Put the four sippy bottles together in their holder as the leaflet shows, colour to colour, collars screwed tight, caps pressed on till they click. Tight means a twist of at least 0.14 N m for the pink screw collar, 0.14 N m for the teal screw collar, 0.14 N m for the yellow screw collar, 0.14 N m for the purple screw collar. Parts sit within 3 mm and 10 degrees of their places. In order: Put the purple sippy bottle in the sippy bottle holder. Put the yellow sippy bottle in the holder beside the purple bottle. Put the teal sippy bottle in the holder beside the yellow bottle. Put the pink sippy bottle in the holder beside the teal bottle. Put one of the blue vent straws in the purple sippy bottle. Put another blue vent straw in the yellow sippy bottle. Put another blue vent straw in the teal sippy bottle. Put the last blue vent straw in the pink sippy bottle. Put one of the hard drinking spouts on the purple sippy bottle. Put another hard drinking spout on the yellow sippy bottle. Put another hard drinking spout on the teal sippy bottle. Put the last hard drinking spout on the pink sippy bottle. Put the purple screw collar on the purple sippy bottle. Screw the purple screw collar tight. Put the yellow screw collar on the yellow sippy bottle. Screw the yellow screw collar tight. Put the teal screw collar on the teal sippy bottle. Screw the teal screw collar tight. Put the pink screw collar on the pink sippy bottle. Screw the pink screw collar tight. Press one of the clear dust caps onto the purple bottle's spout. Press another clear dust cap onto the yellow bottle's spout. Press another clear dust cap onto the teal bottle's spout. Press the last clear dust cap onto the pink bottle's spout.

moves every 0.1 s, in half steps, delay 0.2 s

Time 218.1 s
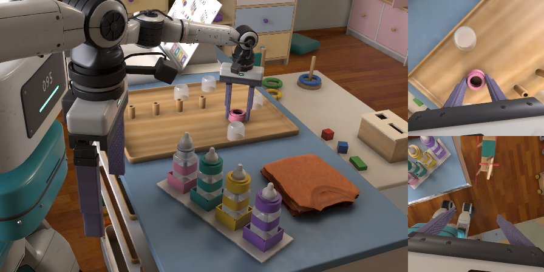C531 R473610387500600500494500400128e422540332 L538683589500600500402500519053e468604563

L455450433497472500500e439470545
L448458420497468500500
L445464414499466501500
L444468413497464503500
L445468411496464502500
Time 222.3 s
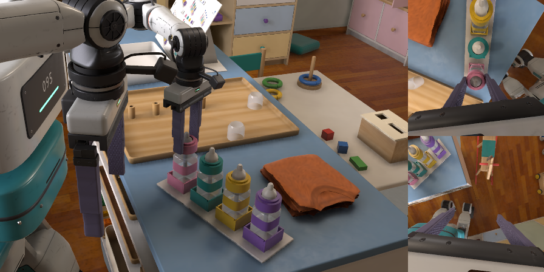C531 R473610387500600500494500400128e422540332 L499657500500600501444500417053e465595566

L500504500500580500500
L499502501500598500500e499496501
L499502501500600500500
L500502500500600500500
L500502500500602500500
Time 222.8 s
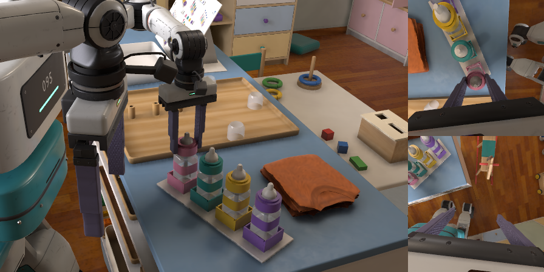C531 R473610387500600500494500400128e422539332 L499659500500600500404500471053e465595567

L500502500500602500500
L500502500500600500500
L500502500500600500500e501496499
L500502500500602500500
L500502500500602500500
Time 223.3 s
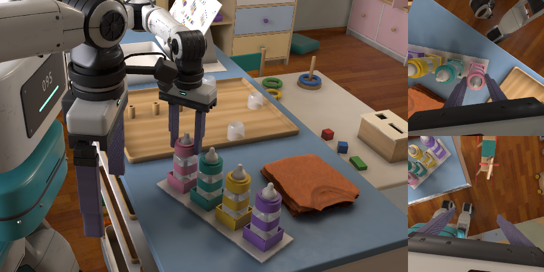C531 R473610387500600500494500400128e422540332 L499659500500600500416500553053e465596567

L500502500500600500500
L500502500500600500500
L500502500500602500500e501496499
L500502500500602500500
L500502500500600500500
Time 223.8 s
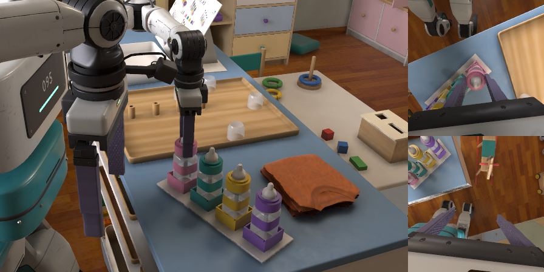C531 R473610387500600500494500400128e422540332 L499659500500600500495500600053e465596567

L499502501500600500500
L499502501500594500500
L500502500500560500500
hold
hold
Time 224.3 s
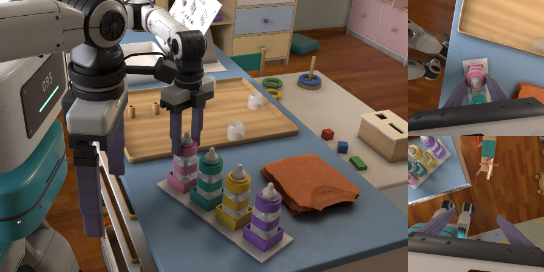C531 R473610387500600500494500400128e422540332 L499659500500600499574500567053e464596567

L500502500500500500500
L499502501500500500513
hold
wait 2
L501500499500492500500
L501500499500454500500e504496496
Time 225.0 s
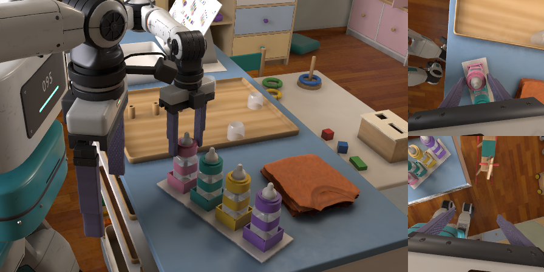C531 R473610387500600500494500400128e422540332 L499659500500600500577500564066e464596567

L500500500501414501500
L500498500500396500500
L500498500500392500500e501498499
L501500501500392500500
L501500501500392500500
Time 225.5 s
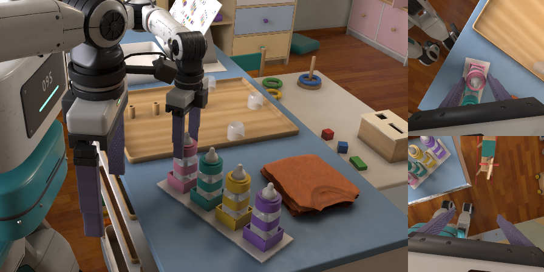C531 R473610387500600500494500400128e422540332 L499659500500600500534500594066e465596567

L500500500500392500500e500494503
L500500500500392500500
L501498499500392500500
L500500500500392500500
L500500500500392500500
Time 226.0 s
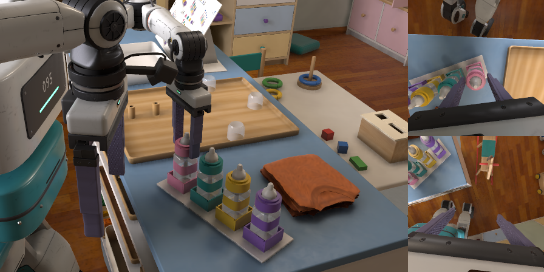C531 R473610387500600500494500400128e422540332 L499659500500600500430500571066e465595567

L500500500500392500500
L500500500500392500500e500496500
L500500500500392500500
L500500500499392499500
L500500500500390500500
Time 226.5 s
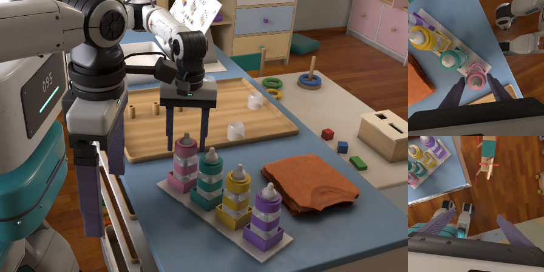C531 R473610387500600500494500400128e422540332 L499659500499600500401499488066e465595567

L500500500500392500500
L500500500501392499500e501492501
L500500500501392499500
L501498499500392500500
L500500500500392500500
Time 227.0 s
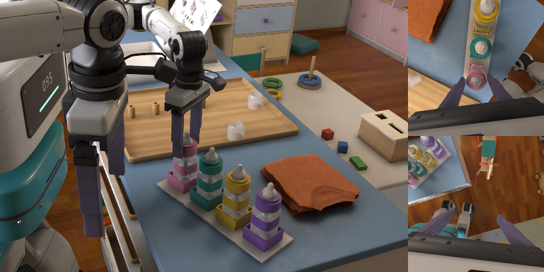C531 R473610387500600500494500400128e422540332 L499659500500600500469500405066e465595567

L500500500500392500500
L500500500500392500500
L500500500500398500500e501494501
L500500500500436500500
hold
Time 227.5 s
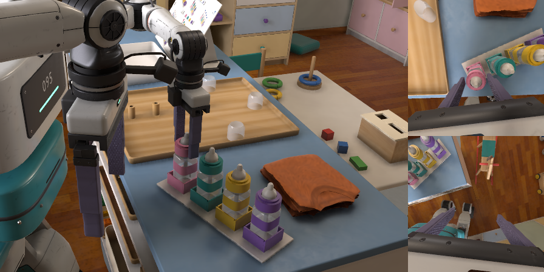C531 R473610387500600500494500400128e422540332 L499659500500600500556500417066e465595567

L500500500500498500500
L500500500500500500460
L500500500500500500460
L500500500500500500460
hold
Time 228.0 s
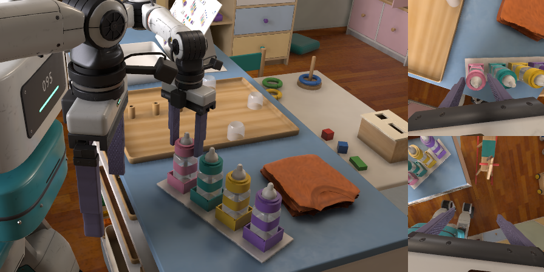C531 R473610387500600500494500400128e422540332 L499659500500600500577500437066e465595567

L500500500500500500490
L500500500500502500490
L500500500500508500490
L500500500500544500500
L500500500500586500500
L500502500500604500500
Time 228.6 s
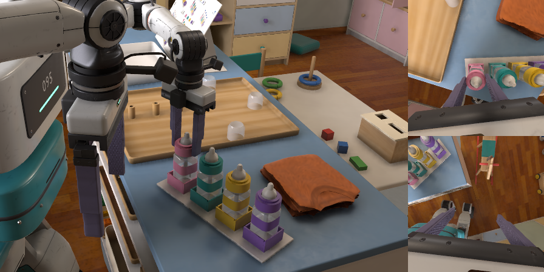C531 R473610387500600500494500400128e422540332 L499659500500600500573500432055e465595567

L500502500500608500500
L500502500500608500500
L500502500500608500500e501498499
L500502500500608500500
L500502500500608500500
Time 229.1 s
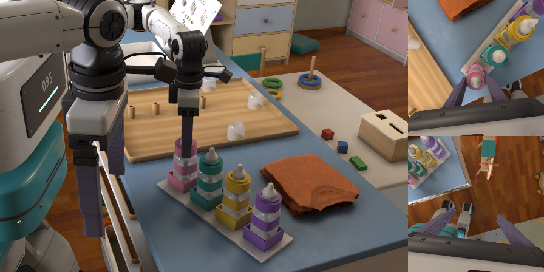C531 R473610387500600500494500400128e422540332 L499659500500600500494500400055e465596567

L499502501500608500500
L499502501500608500500e499496501
L501502501500608500500
L501502501500608500500
L501502501500608500500
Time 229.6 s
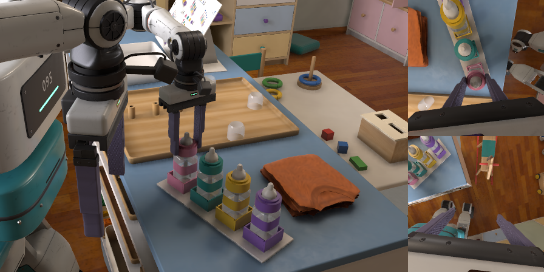C531 R473610387500600500494500400128e422540332 L499659500500600500412500453055e465595567

L500502500500608500500
L500502500500608500500e501494501
L501502501500608500500
L501502501500608500500
L501502501500608500500
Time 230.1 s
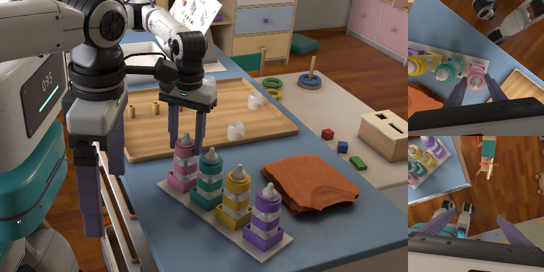C531 R473610387500600500494500400128e422540332 L499659500500600500419500559055e465595567

L500502500501608499500
L500502500501608499500
L501502501500608500500e501496499
L501502501500608500500
L501502501500608500500
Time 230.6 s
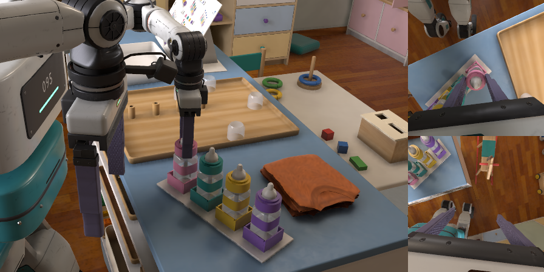C531 R473610387500600500494500400128e422540332 L499660500500600500508500600055e465596567

L500502500500600500500
L500502500500562500500
L500502500501522499500
hold
L500502500500500500500
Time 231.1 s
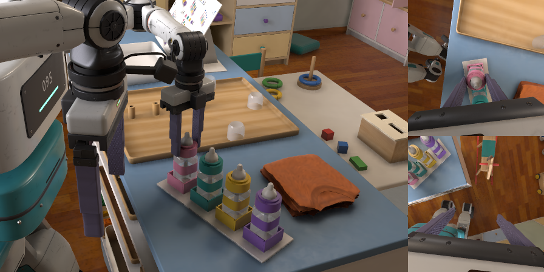C531 R473610387500600500494500400128e422540332 L499660500500600500576500565055e465596567

hold
hold
L500502500500500500511
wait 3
L500500500500490500500
L500500500500454500500
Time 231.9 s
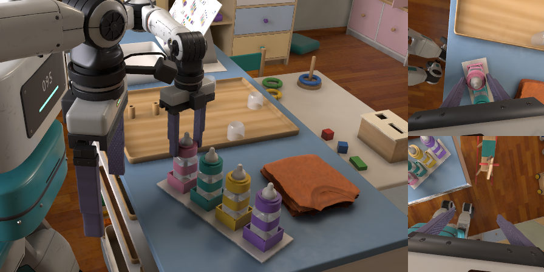C531 R473610387500600500494500400128e422540332 L499660500500600500576500565066e465596567

L501500499500414500500e501492501
L500500500500396500500
L500498500500392500500
L500498500500392500500
L500500500500392500500
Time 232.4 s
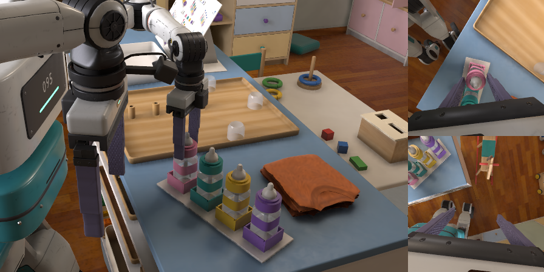C531 R473610387500600500494500400128e422540332 L499660500500600500523500597066e465595567

L500502500500392500500
L500500500500392500500
L500500500500392500500e501496499
L500500500500392500500
L500500500500392500500
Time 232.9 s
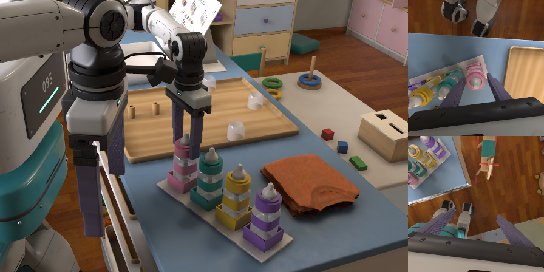C531 R473610387500600500494500400128e422540332 L499660500500600500436500577066e465596567

L500500500500392500500
L501498499499392499500e499496501
L500500500499392499500
L500500500500392500500
L500500500500392500500
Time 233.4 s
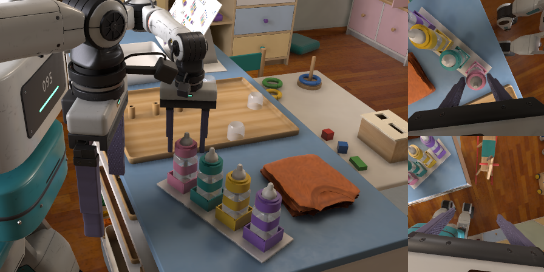C531 R473610387500600500494500400128e422540332 L499660500500600500401500486066e465596567

L500500500500392500500
L500500500500394500500e501496499
L500500500500392500500
L500500500500392500500
L500500500500392500500
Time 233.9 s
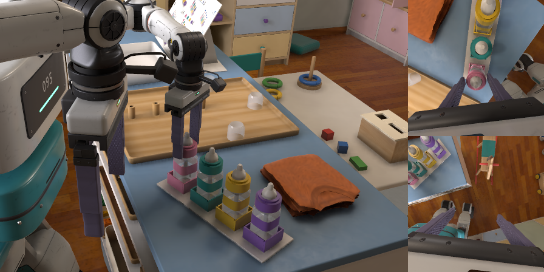C531 R473610387500600500494500400128e422540332 L499660500500600500460500409066e465596567

L500498500500392500500e501496499
L500500500500392500500
L500500500500400500500
L500500500500438500500
L500500500500478500500
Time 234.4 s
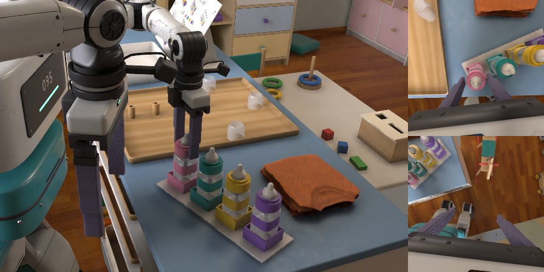C531 R473610387500600500494500400128e422539332 L499660500500600500557500418066e465595567

hold
L500500500500500500460
L500500500500500500460
L500500500500502500460
hold
L500500500500500500460
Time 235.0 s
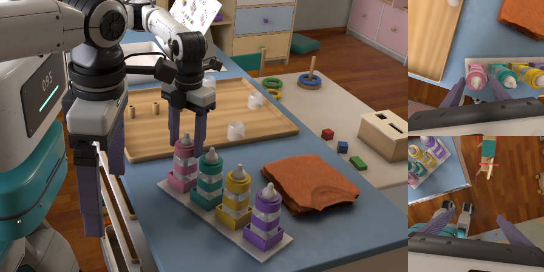C531 R473610387500600500494500400128e422539332 L499660500500600500577500436058e465596567

L500500500500500500490
L500500500500506500490
L500500500500544500490
L500500500500586500500e501494501
L500500500500604500500
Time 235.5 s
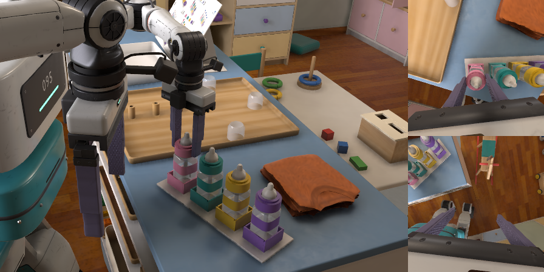C531 R473610387500600500494500400128e422539332 L499660500500600500573500432055e465596567

L500502500500608500500
L500502500500608500500
L500502500500608500500
L500502500500608500500e501498499
L500502500500608500500
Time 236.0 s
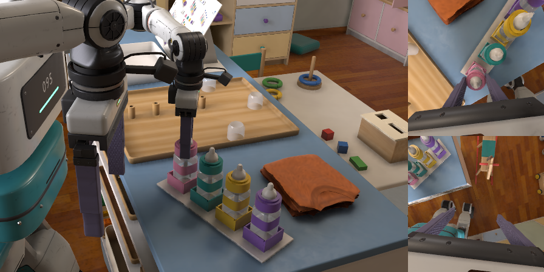C531 R473610387500600500494500400128e422540332 L499660500500600500474500403055e465596567

L500502500500606500500
L499502501500606500500
L499502501500608500500e499496501
L501502501500608500500
L501502501500608500500
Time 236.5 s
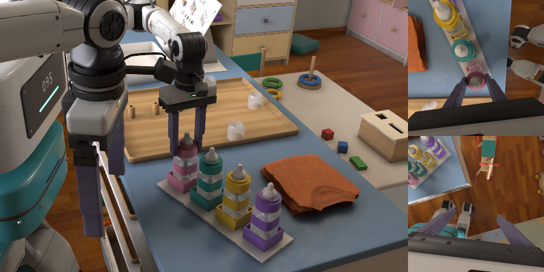C531 R473610387500600500494500400128e422540332 L499660500500600500408500461055e465596567

L501502501500608500500
L500502500500608500500
L501502501500608500500
L501502501500608500500e501498499
L501502501500606500500
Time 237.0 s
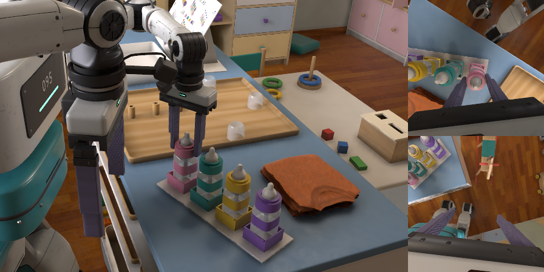C531 R473610387500600500494500400128e422540332 L499660500500600500418500558055e465596567

L500502500500606500500
L500502500500608500500
L500502500500608500500e501494501
L500502500500600500500
L500502500500564500500
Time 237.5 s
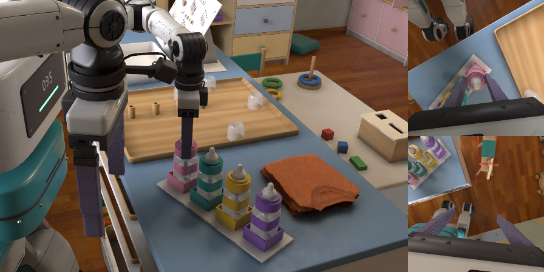C531 R473610387500600500494500400128e422539332 L499660500500600500506500600055e465596567

hold
hold
hold
L500502500500484500500
L500502500500468500511
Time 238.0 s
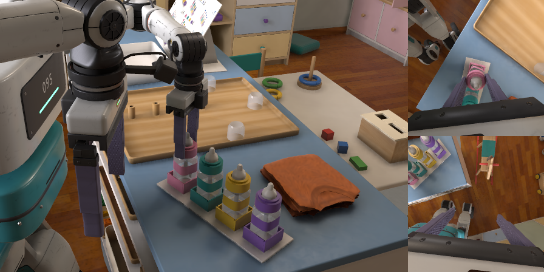C531 R473610387500600500494500400128e422540332 L499660500500600500541500591055e465596567

L501502501500472500500
hold
L500502500
hold
hold
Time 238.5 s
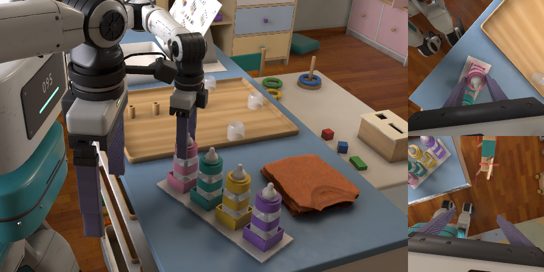C531 R473610387500600500494500400128e422540332 L499660500500600500526500597064e465596567

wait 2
L500466500
L500434503500498500500
L501422517500486503500
L501430535500472506500
L501450547500466506500
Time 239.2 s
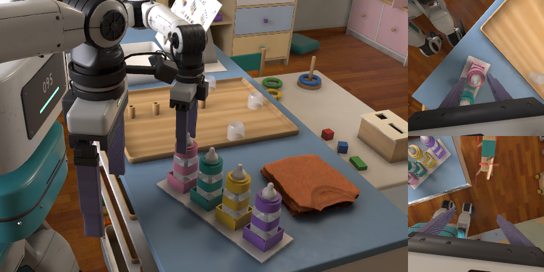C531 R473610387500600500494500400128e422540332 L499651501500600500524500597066e464592567

L502470549500464506500
L502484549502462507500
L502492549502462507500e475496516
L502496549500462506500e471496517
L500498548499462504500e468498517
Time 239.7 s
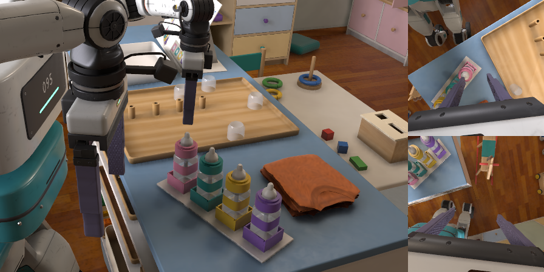C531 R473610387500600500494500400128e422540332 L499641512495600499495500600066e459590571

L500500548499462504500
L503500548498462506500
L503500548498462506500
L503500548498462506500
L501500547499462504500
